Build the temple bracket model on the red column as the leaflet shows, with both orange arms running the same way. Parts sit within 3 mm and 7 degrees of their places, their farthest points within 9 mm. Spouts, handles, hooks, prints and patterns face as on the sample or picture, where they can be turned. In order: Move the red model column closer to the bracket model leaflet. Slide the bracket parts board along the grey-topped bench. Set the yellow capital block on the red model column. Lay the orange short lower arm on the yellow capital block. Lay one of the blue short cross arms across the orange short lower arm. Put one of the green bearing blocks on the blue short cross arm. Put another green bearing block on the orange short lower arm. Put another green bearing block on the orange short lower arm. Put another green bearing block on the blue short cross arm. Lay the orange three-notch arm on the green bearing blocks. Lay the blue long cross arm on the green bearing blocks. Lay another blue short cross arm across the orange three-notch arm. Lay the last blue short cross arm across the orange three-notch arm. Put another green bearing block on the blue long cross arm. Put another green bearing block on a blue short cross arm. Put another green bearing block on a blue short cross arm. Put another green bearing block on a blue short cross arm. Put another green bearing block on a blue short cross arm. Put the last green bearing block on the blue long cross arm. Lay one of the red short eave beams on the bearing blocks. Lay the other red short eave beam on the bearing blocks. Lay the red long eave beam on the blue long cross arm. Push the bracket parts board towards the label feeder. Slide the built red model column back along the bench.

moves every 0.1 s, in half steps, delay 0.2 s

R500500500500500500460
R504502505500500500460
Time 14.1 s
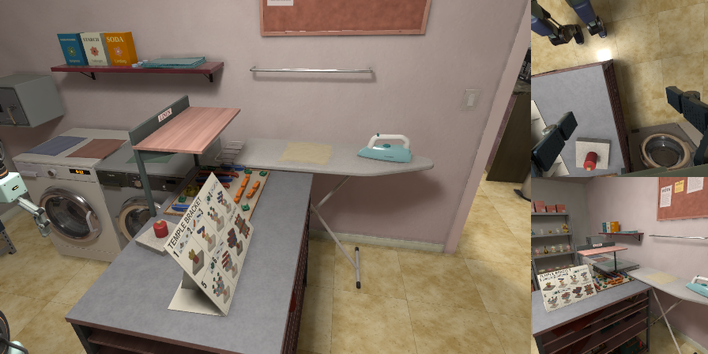C531 R326643424500600500401500516138e358540349

R513506512500500500460
R527514528500498500460
R539522543500496500460
R552530562500490500500
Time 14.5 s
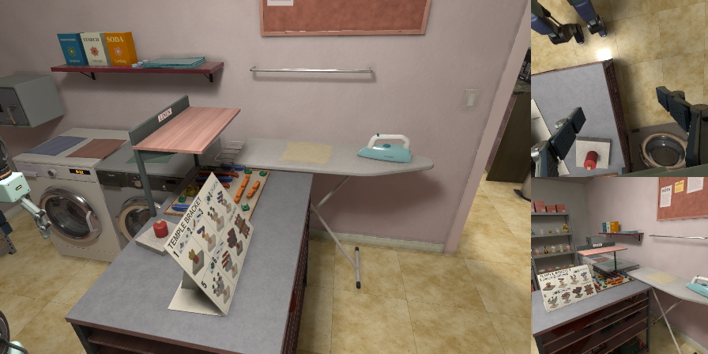C531 R328644426500600500401500516109e358540350

R568538575500482500500
R577542583500474500500
R578542586502470499500
R579542588503470501500
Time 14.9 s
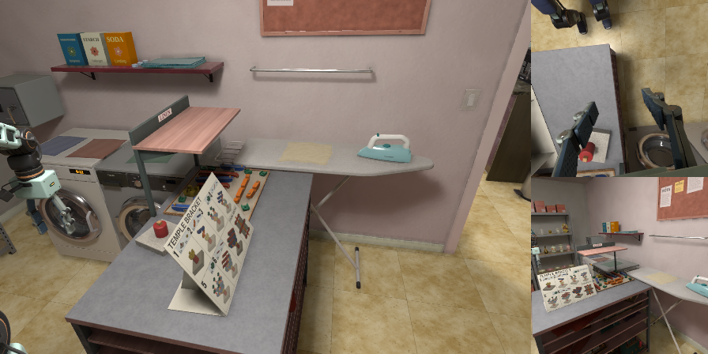C531 R341651440500600499400500505077e358543361

R581544588503470501500
R581544588502470499500
R581544590502468499500
R580544590502468499500
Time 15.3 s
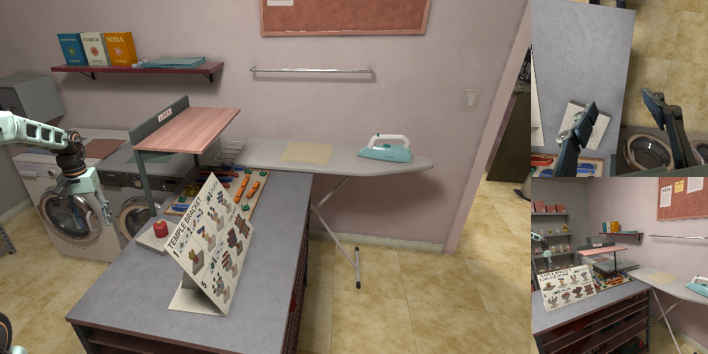C531 R358660459500600499402499482076e362551378

R578544586504470499500
R580544586504470499500
R578544585502470499500
R568540577503474501500
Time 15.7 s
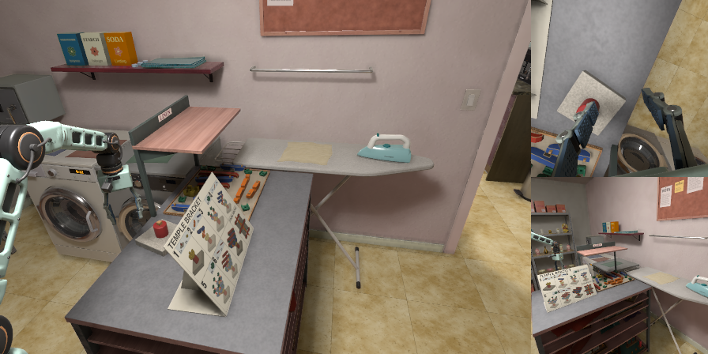C531 R376670478500600499408500460076e370565395

R557534562504478501500
R542524546504484499500
R524516532502490499500
R511508517502494499500
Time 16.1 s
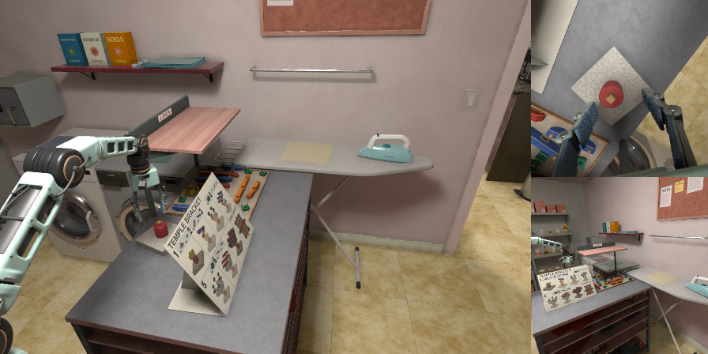C531 R390678493499600499418499443077e379583408

hold
hold
R500500500
hold
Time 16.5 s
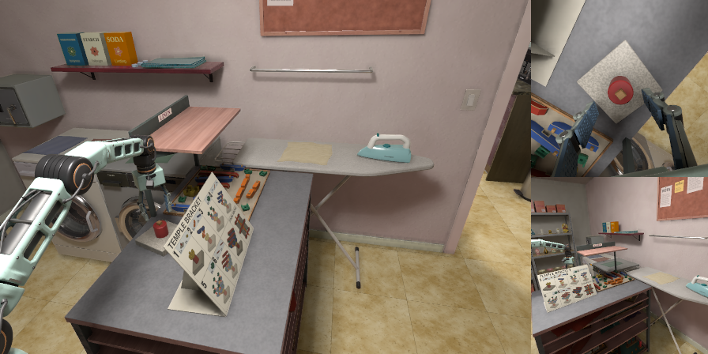C531 R392680496500600500420500440076e381590411

E491502
E467506
E433512
E401518
E379522
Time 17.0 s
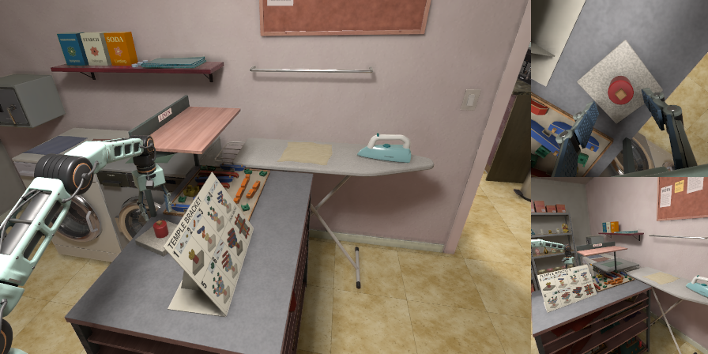C531 R392680496500600500420500440077e381589411

E372523
E380521
E405517
E440511
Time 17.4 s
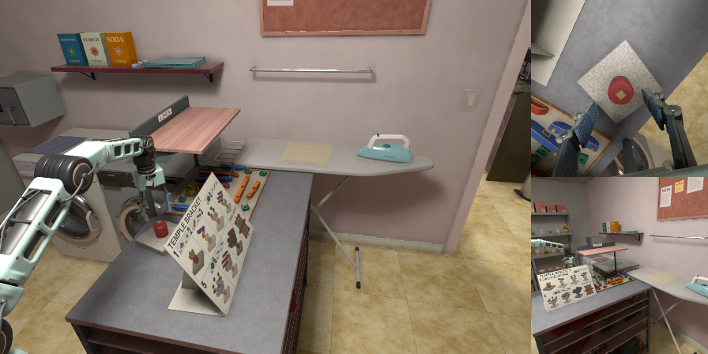C531 R392680496500600500420500440077e381589411

hold
hold
hold
hold
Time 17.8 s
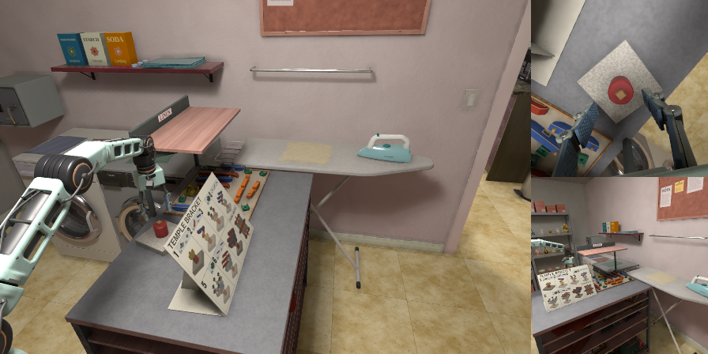C531 R392680496500600500420500440077e381589411

hold
hold
R498512499
R498526499
R498546499
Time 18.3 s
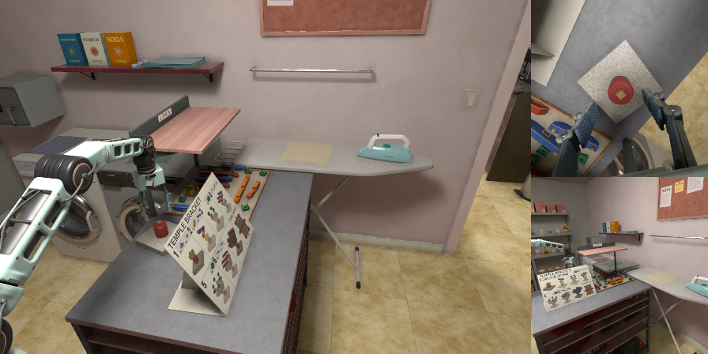C531 R392680496500600500420500440076e381589411

R498560499
R498568499
R498564499
R499548497
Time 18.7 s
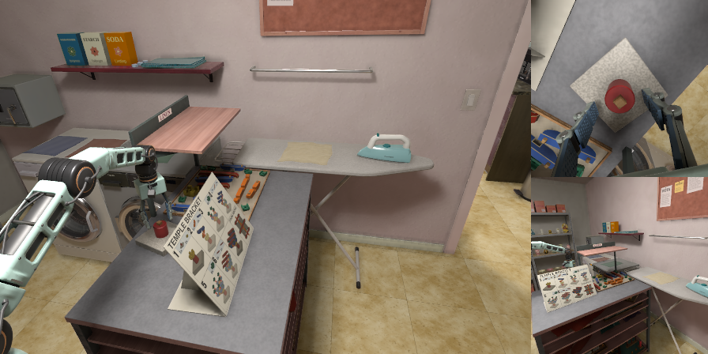C531 R392691496500600500420500440077e381593412

R500532500
R500516500
hold
R500498500
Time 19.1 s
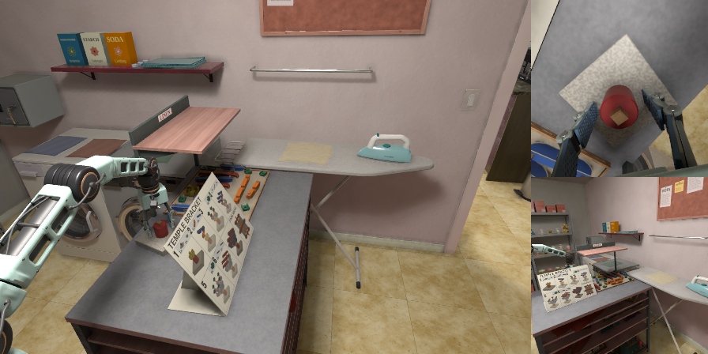C531 R392701495500600500420500440077e381597414

hold
hold
hold
R500500500500500500462
hold
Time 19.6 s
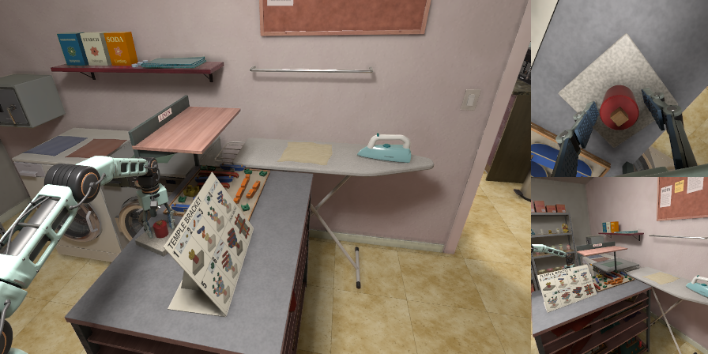C531 R392701495500600500420500440076e381597414

hold
hold
hold
hold
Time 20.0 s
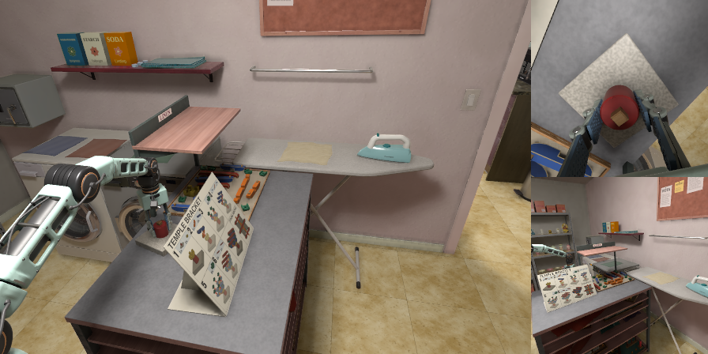C531 R392701495500600500420500440051e381598414

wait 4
R500498500
R500496500
R500492500
R500488500
R500482500
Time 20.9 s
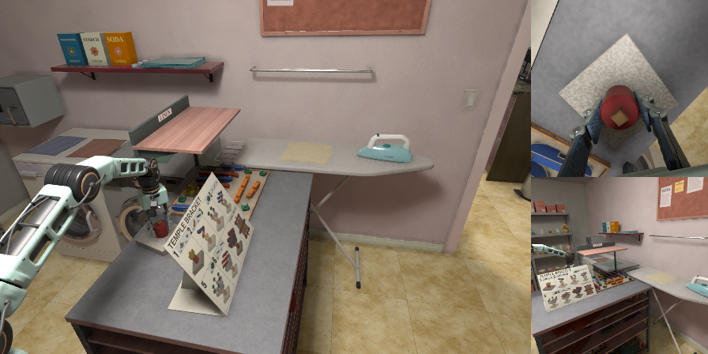C531 R392701495500600500420500440051e381597414

R500478500
R500474500
hold
hold
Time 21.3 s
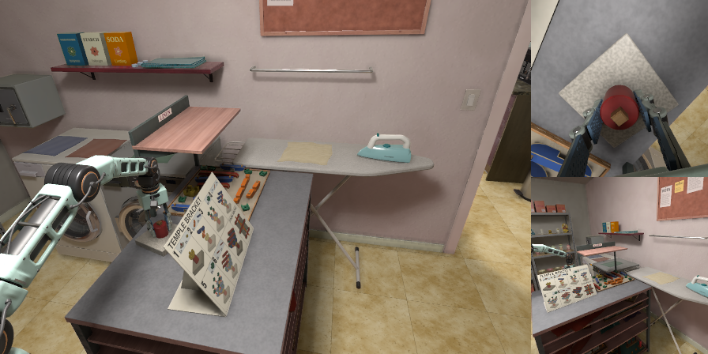C531 R392700495500600499420500440051e381597414

R500476500
hold
hold
hold
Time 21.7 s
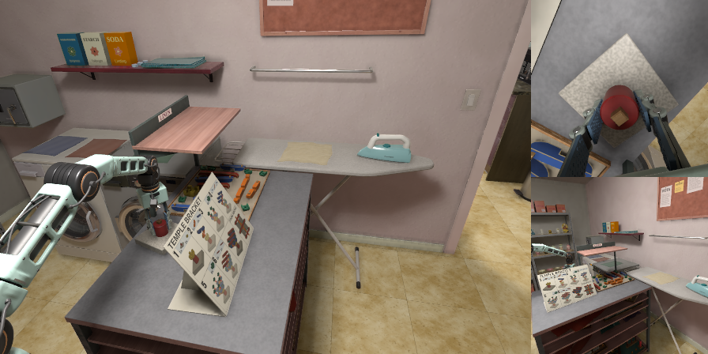C531 R392699496500600500420500440051e381596414

hold
R500484496
hold
hold
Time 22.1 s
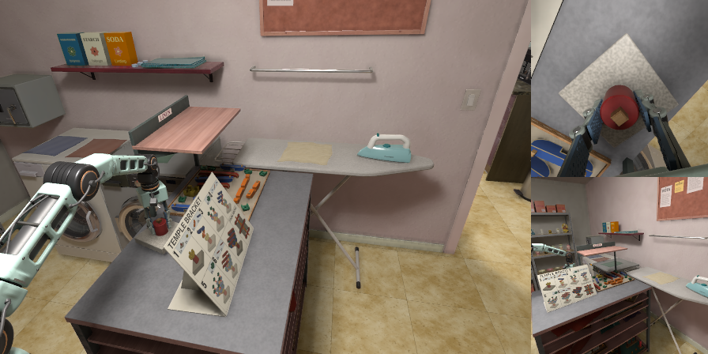C531 R392698496500600500420500440051e381596414

hold
R499476497
R500458496500502500500
R498430489500504500500
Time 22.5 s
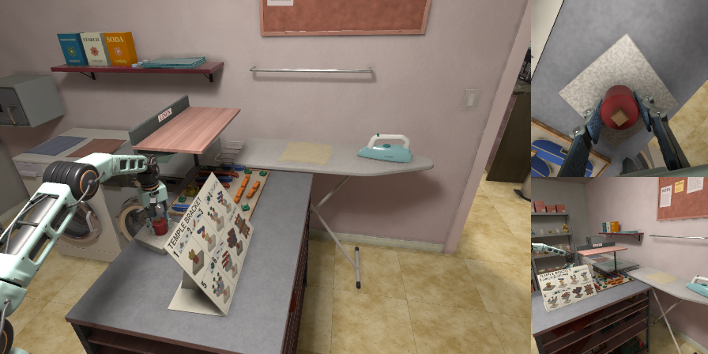C531 R392698495500600500420500440051e381595414

R496408477500508500500
R492392460502516501500
R489384444502526501500
R489382435500530500500
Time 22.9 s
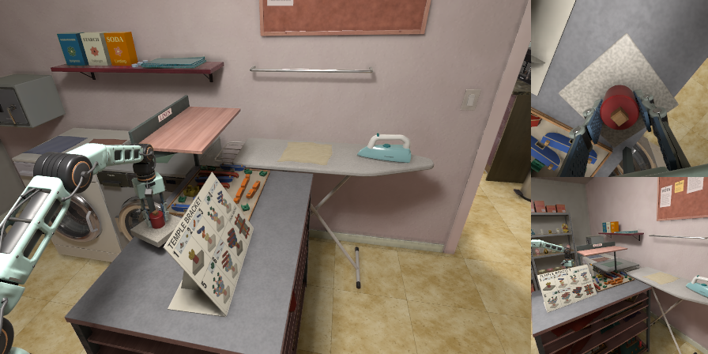C531 R391684492500600500417500445051e381588410

R489384434498532499500
R489386429498534499500
R488390427500532500500
R488390425500532500500
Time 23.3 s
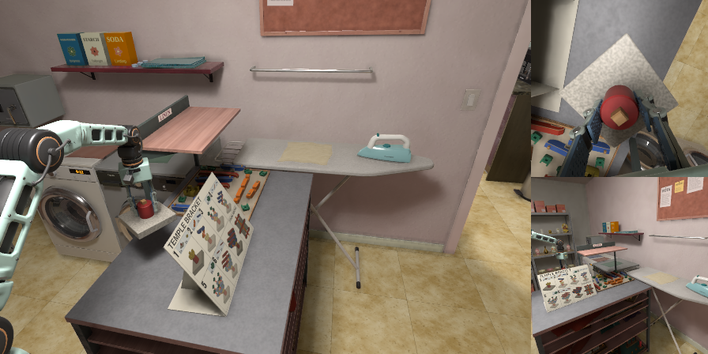C531 R389662479500600500406500466051e377568397

R487392422500532500500
R485394421500534500500
R487398422500532500500
R489406429500530500500
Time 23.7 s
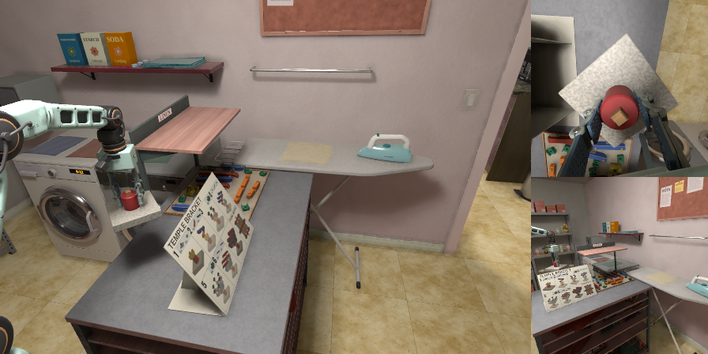C531 R386642463500600500400500490051e373552380

R492418439500526500500
R493438457500518500500
R497458473500510500500
R498474489
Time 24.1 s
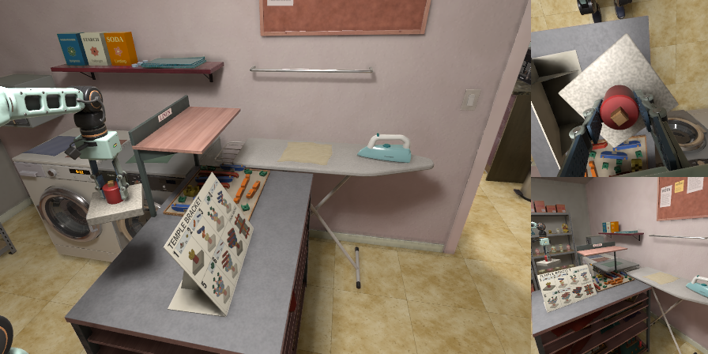C531 R384626449500600500401500512051e370543363

hold
hold
hold
R501488498
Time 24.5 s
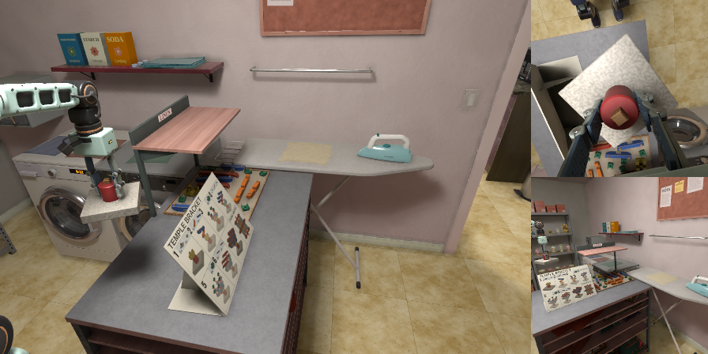C531 R383623447500600500401500515051e369542360

B500498497
B500495492
B500491487
B500488482
B500484476
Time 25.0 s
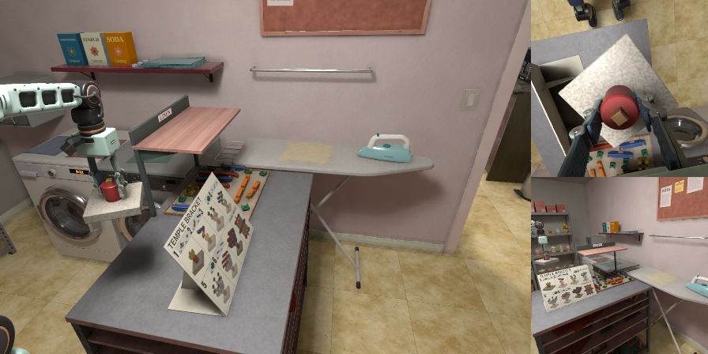C531 R386623446500600500401500516051e371542359

B500481470
B500478466
B500475462
B500472458
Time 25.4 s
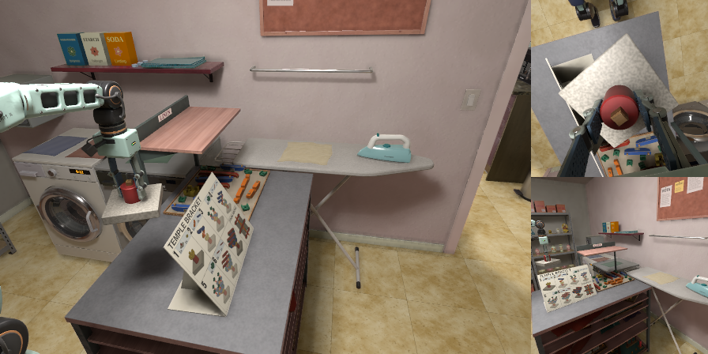C531 R403623443500600500403500524051e380542358

B500470454
B499468450
B499466448
B499464445
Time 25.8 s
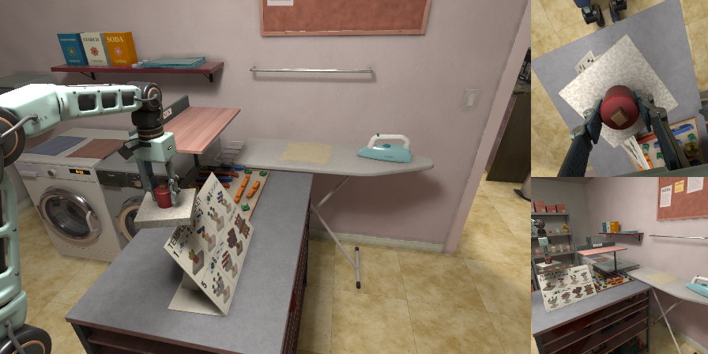C531 R431623435500600500407500536051e396542354

B499463443
B499462442
B499461441
B499462441
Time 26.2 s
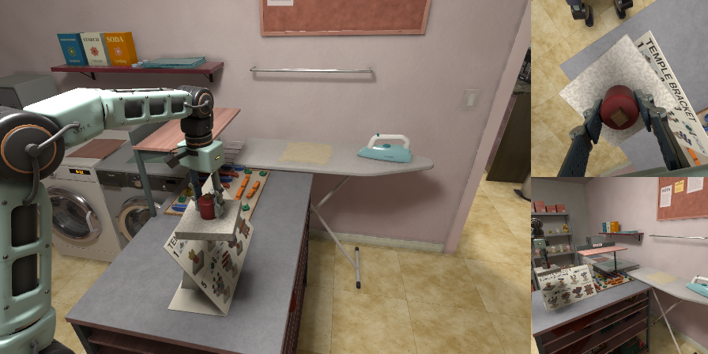C531 R464623419500600500414500552051e415542345

B499461440
B499462441
B499462442
B499463443
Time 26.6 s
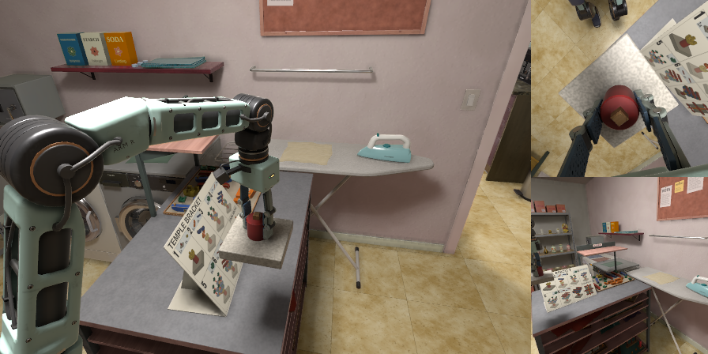C531 R496623396500600500425500566051e435542332

B499464446
B499466448
B499469452
B499471455
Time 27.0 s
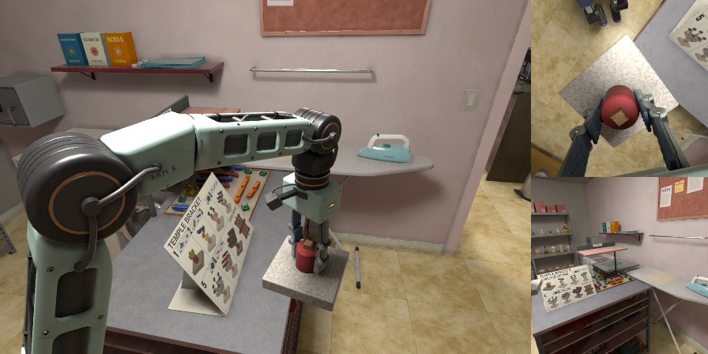C531 R522623369500600500437500578051e451542317

B500473459
B500476464
B500479468
B500482472
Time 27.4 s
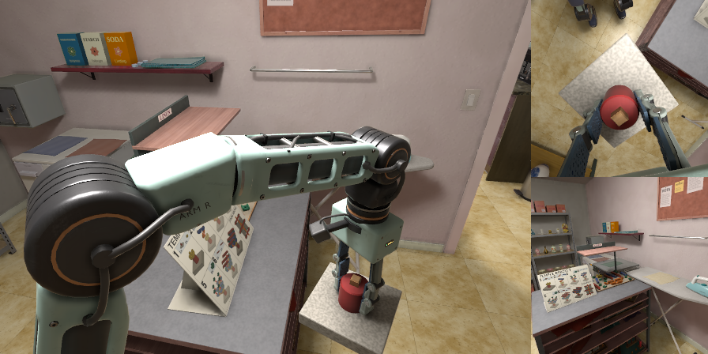C531 R539623345500600500448499585051e462542302

B500486477
B500489483
B500492489
B500496494
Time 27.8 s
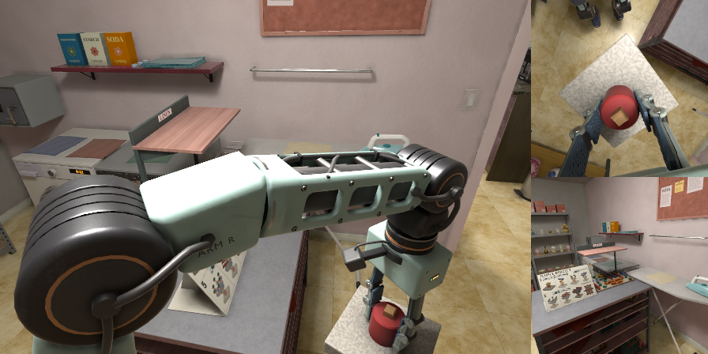C531 R548623330500600500455499589051e468542293

B502498499
B506497504
B512494508
B519490512
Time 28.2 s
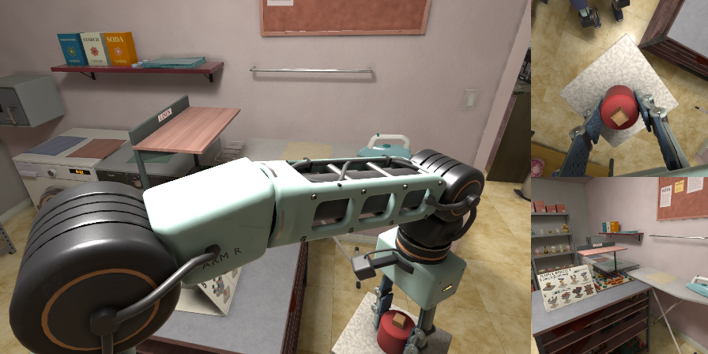C531 R549623327500600500456500590051e470542290

B525486516
B531483521
B537481524
B542478527
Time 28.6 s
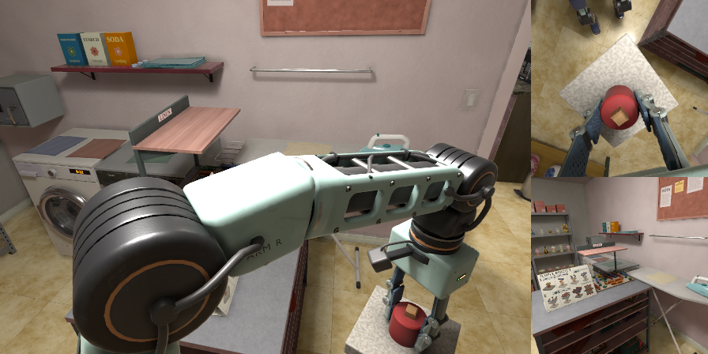C531 R557623332500600500452500588051e477542291

B547476530
B552473534
B555472536
B558470537
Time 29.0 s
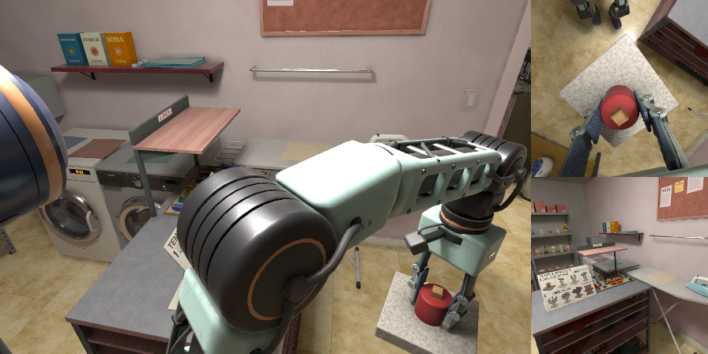C531 R570623340500600500446500584051e496542294

B561469539
B563469541
B564468542
B564468542
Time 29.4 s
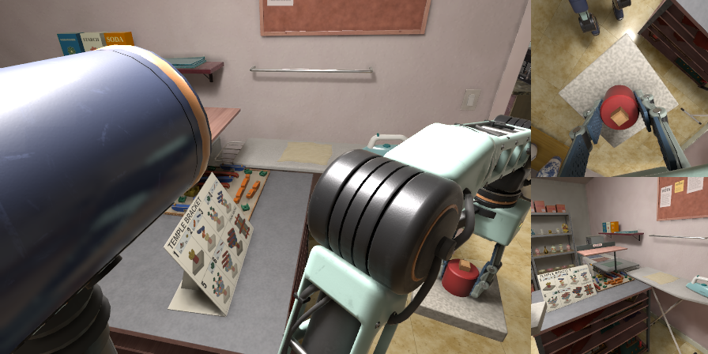C531 R593623357500600500436500577051e521542300

B564468541
B564468541
B562469540
B560469539
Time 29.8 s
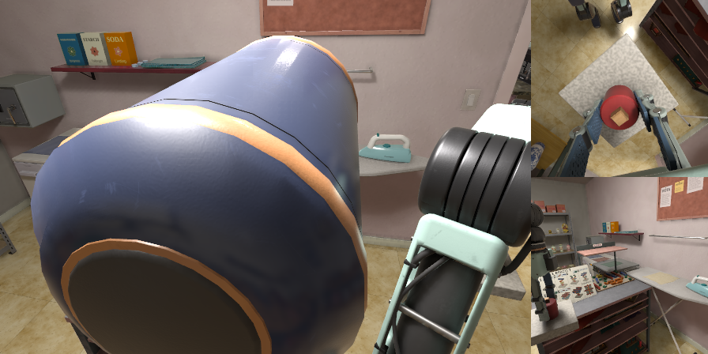C531 R612623377500600500427500568051e548542311

B557471537
B553473535
B550474533
B545477529
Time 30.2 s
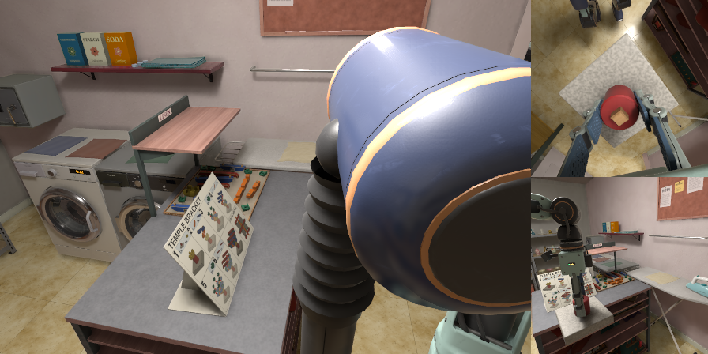C531 R627623394500600500420500560051e573542324

B540479526
B534482522
B529484519
B523488516
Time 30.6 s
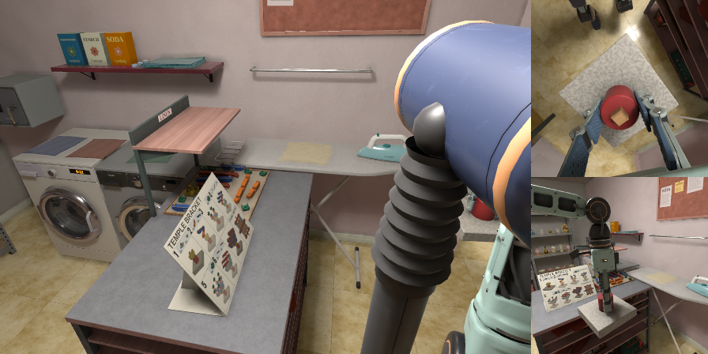C531 R637623411500600500415500552051e590542336

B517491511
B510494507
B504498503
hold
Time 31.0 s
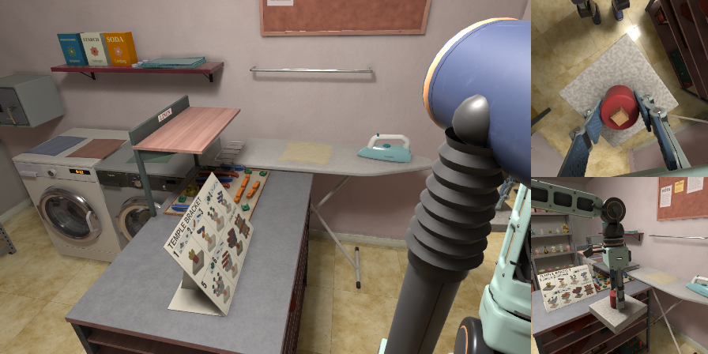C531 R643623421500600500412500548051e599542343

hold
hold
hold
hold
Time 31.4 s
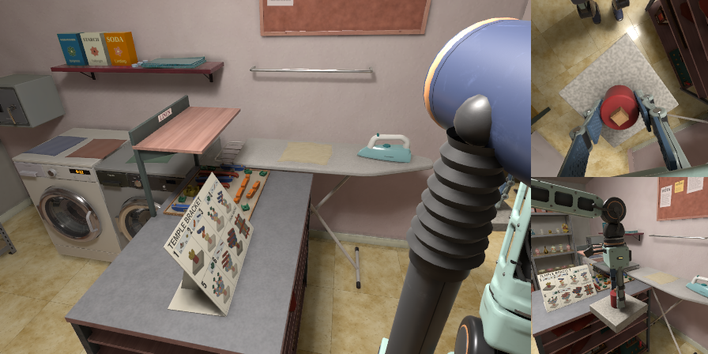C531 R642623421500600500412500548051e599542344

hold
E502500
E515500
E540501
E572503
E604504
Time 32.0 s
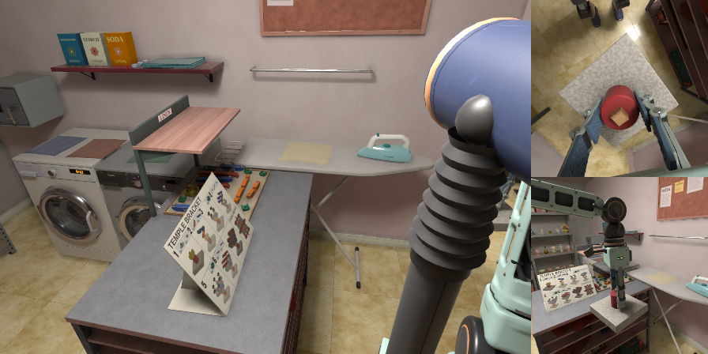C531 R642623421500600500412500548051e599542344

E630505
E646506
E652506
E647506
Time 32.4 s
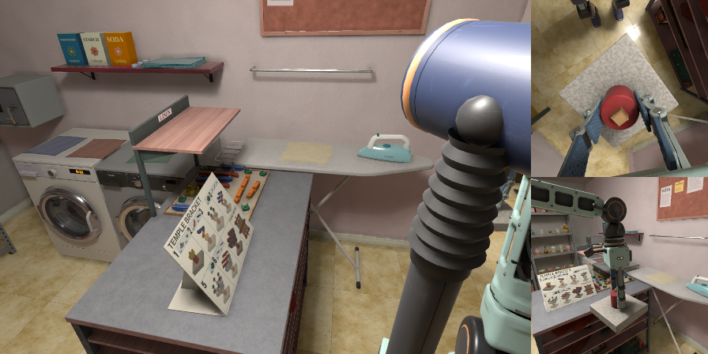C531 R642623421500600500412500548051e599542344

E633505
E608504
E576503
hold
